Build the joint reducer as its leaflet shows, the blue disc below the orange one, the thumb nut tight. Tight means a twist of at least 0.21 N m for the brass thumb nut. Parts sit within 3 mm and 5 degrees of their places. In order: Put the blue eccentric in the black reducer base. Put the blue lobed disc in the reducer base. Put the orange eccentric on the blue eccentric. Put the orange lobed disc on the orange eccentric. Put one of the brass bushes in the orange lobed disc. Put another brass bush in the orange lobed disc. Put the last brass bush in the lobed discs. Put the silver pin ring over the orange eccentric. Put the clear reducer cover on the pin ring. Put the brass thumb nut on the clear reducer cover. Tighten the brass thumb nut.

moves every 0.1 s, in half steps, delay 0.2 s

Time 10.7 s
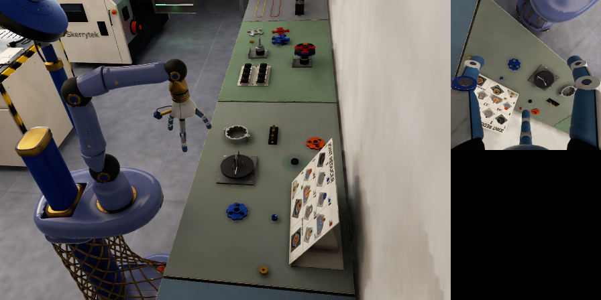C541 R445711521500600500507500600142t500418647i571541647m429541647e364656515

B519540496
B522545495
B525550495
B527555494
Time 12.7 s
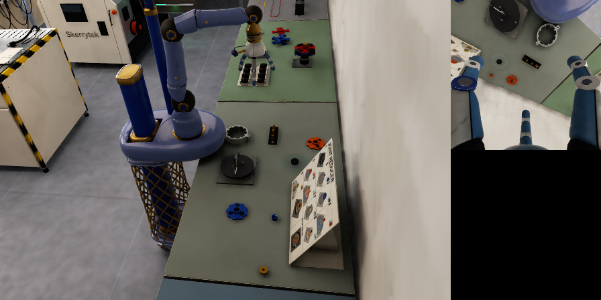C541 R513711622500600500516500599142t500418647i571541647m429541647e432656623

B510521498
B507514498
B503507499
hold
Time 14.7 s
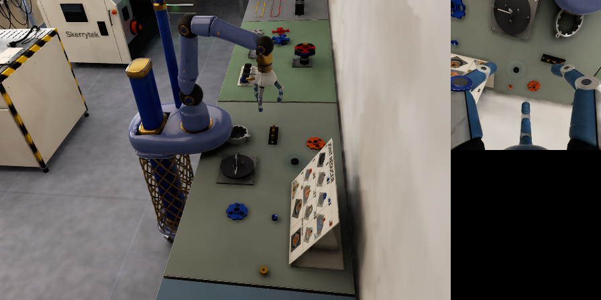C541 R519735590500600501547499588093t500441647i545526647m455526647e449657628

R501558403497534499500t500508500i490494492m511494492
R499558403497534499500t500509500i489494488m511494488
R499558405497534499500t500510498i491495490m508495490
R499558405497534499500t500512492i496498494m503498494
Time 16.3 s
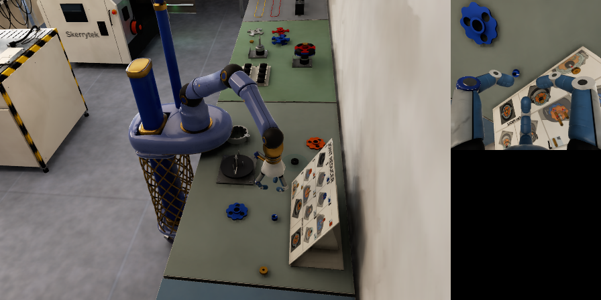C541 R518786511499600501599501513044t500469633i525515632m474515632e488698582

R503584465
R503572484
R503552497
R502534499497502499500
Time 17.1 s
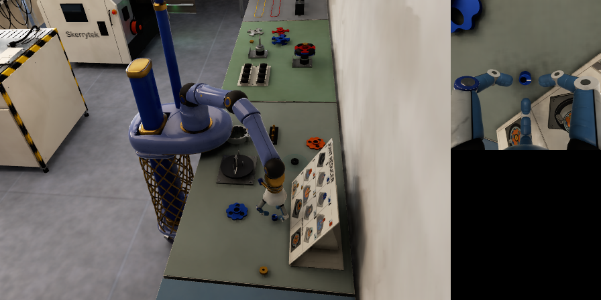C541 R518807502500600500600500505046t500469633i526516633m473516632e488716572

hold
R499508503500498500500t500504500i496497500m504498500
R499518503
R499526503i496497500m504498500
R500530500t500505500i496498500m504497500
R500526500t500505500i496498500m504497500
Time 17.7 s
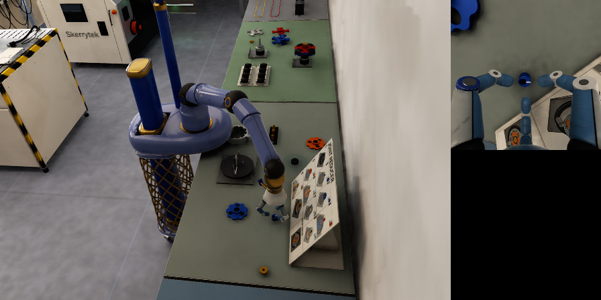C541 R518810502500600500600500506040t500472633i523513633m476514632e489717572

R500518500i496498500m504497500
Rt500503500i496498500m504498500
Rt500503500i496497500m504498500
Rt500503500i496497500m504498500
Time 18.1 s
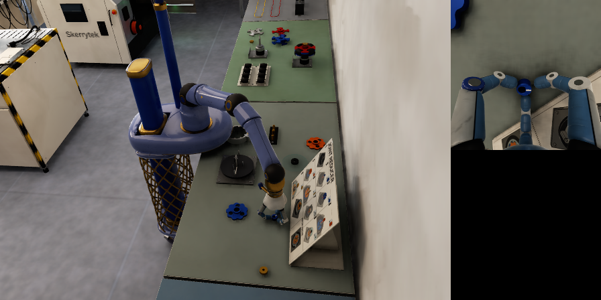C541 R518814503500600500600500506031t500476633i520511633m480512632e489719571

R500500500t500504500i496497500m504498500
Rt500504500i495498500m504498500
Rt500500499i499500500m501500500
Rt500502498i496498497m504497497
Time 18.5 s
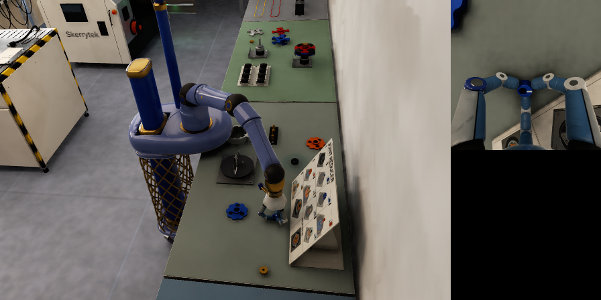C541 R518815503500600500600500506021t500480633i515508633m484509633e489719571

Rt500505496i492495494m508495494
Rt500508495i489494492m511494492
hold
Rm509495494
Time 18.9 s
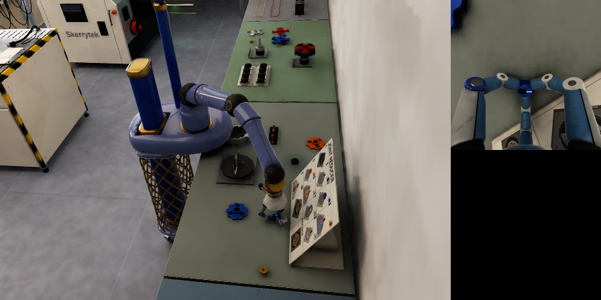C541 R518815503500600500600500506019t500481632i514508632m485508632e489719571

hold
R500496500
R500482500
R500464500
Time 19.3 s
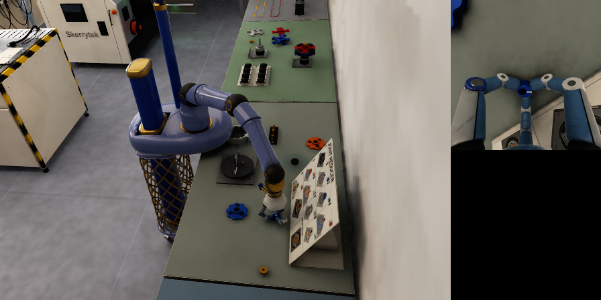C541 R518814503500600500600500506019t500481632i514508632m485509631e489719571

R498442501
R498424501500504500500
R499408503500520500500e498456520
R495400510500540500500e503450527
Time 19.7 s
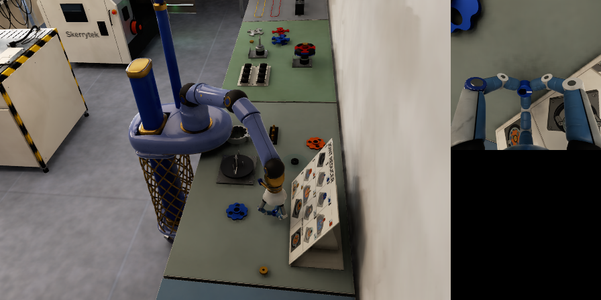C541 R518803503500600500600500504019t500481632i514508632m485509631e488712573

R484410535502562499500
R472430560502578499500
R462456581503588501500
R456478593501592502500
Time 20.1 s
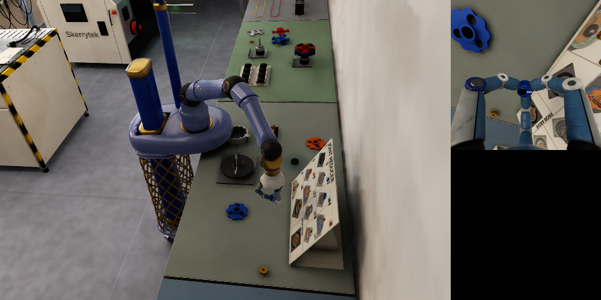C541 R515785509501600500593499464019t500481632i514508632m485509631e488698583

R453494598501592502500
R453500598503592501500e503448583
R453502596503592501500e502458580
R455500598503590501500e497460579
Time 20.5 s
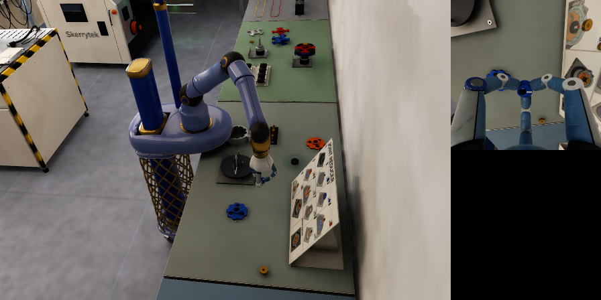C541 R506782529501600499551499414019t500481632i514508632m485509631e488683600

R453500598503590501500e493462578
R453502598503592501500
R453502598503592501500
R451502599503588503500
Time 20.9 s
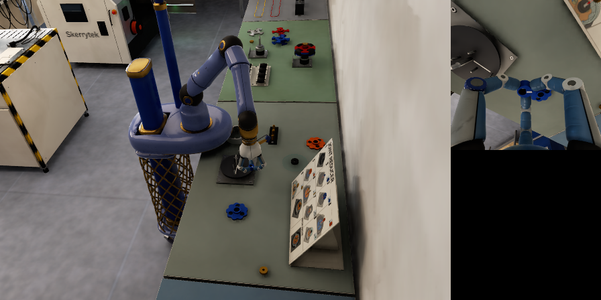C541 R496782549501600499488499401019t500481632i514508632m485509631e486675617

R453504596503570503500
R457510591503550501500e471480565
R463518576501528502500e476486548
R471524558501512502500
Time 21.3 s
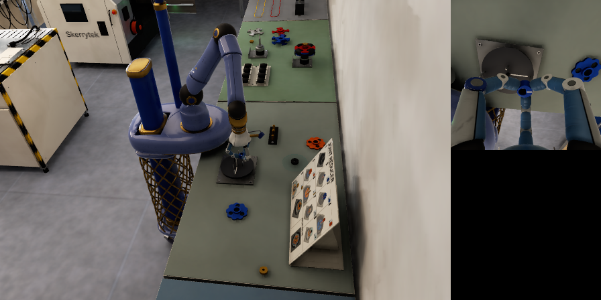C541 R486783569501600500441501420019t500481632i514508632m485509631e479668632

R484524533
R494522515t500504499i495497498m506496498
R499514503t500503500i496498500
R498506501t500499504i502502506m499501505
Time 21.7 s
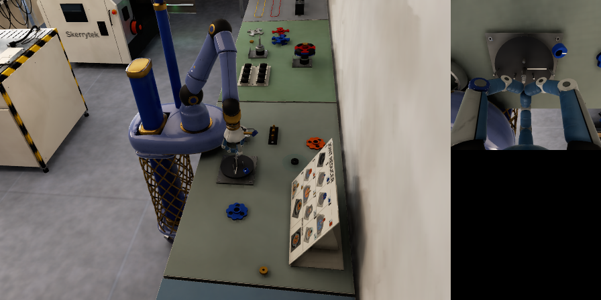C541 R483788577501600500436500423002t500488628i506503626m492504627e477667634

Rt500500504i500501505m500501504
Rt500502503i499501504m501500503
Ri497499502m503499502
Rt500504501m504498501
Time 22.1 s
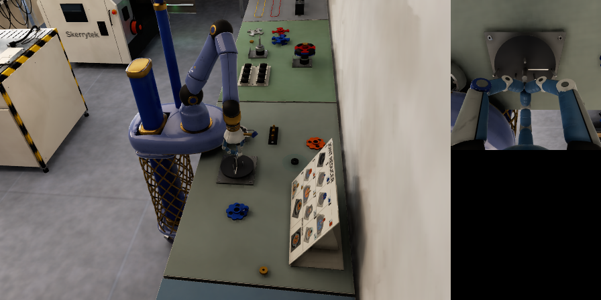C541 R482789577500600500436500423004t500488632i507503632m492504632e478667634

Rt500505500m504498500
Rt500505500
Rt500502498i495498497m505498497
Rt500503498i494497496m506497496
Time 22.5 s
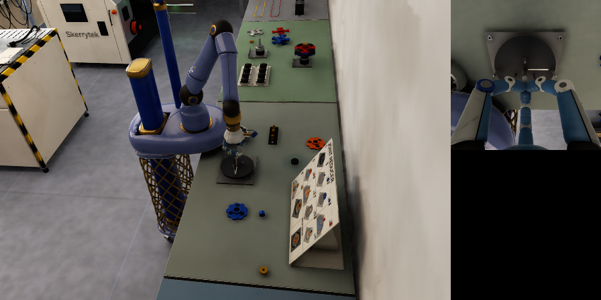C541 R482789577500600500436500423000t500492634i506503634m493504634e478667634

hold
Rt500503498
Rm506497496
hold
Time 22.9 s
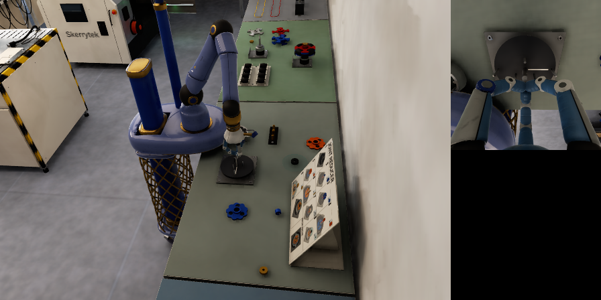C541 R482789577500600500436500423000t500492633i506503634m493504634e478667634

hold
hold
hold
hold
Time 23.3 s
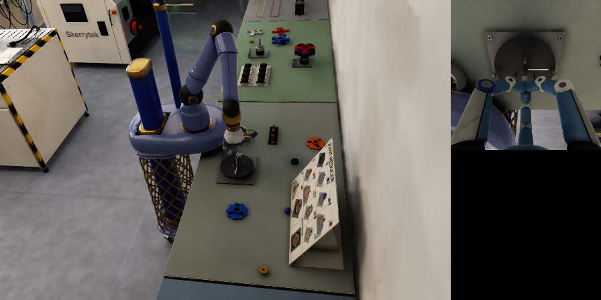C541 R482789577500600500436500423000t500492633i506503634m493504634e478667634

hold
R509492489t500502498i495498496m505497496
R518484473500498500500t500496499i502501498m499501498
R533486453500486500500t500488500i510507498m490506498
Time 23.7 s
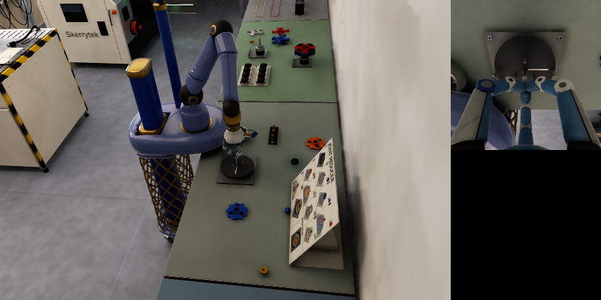C541 R483788576500600500436500423000t500492633i506503634m493504634e478668634

R546492436500472500500t500485500i514509499m486508499
R555498420498446501500m488507500
R561502412496422501500
R564504408496408499500
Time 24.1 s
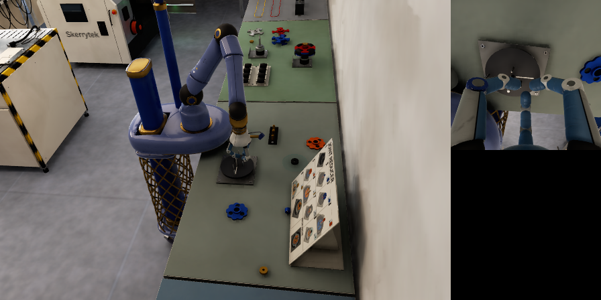C541 R492786564499600500454500411026t500478633i517510633m482510633e484672627

R564504408497404497500e520532430
R564504408497402497500
R563504407497402497500
R565504406497402497500
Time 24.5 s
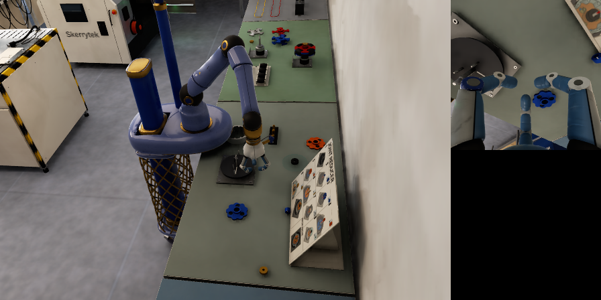C541 R503787547500600499511499401031t500476633i520512633m480511633e489677616

R564506408497402497500
R564510408496402495500
R562516409496404495500
R556536417496416495500
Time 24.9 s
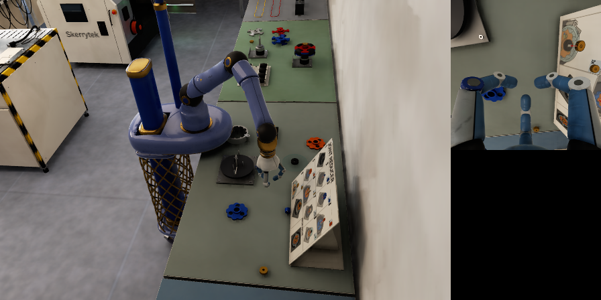C541 R519789525502600499579498439031t500476633i520512633m480511633e491690595

R548554431496430495500
R531566456499456496500e507576453
R514566480499480496500
R507552496
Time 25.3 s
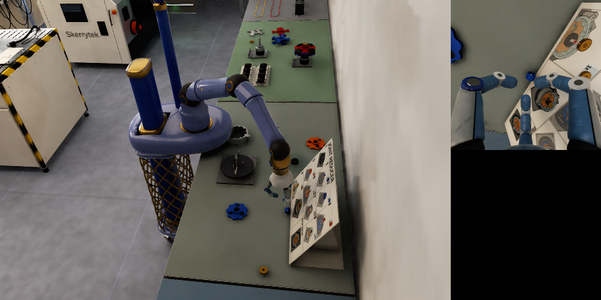C541 R528799511504600500599496484031t500476633i520512633m480511633e492707580

R502534499497498499500
R500516500
hold
hold
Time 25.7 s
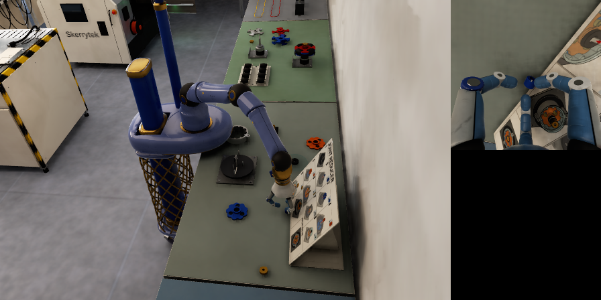C541 R529807510505600500599495487031t500476633i520512633m480511633e493712578

hold
R500500500
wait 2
R498506501
R497512499
R497516499
R497518499
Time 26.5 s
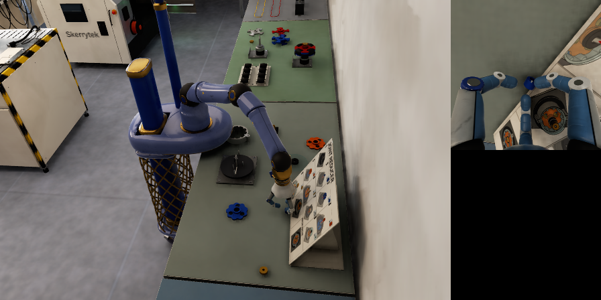C541 R529808511505600499599495487031t500476633i520512633m480511633e493712578

R498520501
R500520500
R500514500
R500510500
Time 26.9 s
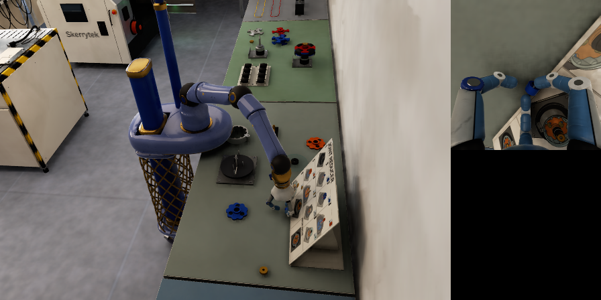C541 R528812510505600499599495487031t500476633i520512633m480511633e493715577

hold
hold
R500500500
hold
